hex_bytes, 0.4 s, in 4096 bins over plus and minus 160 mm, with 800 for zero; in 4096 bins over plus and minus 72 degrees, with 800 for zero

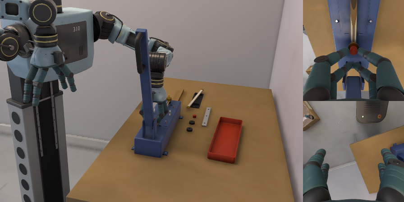R -270 336 854, 0 100 0, 57 0 82, 112, tips 19 -66 131, 19 66 131, -19 66 131, -19 -66 131. L 22 529 1092, -2 100 -7, 97 0 -26, 15, tips 19 15 131, 19 -16 131, -19 -10 131, -19 6 131. Base. Camera 640, 1 38 92, 100 -3 0

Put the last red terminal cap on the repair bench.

8008008008008008000008008008008008008008008008008008008007FA8017D3800800800FFF8007987D48008AF7BA80089E7A880075A7AC800800800
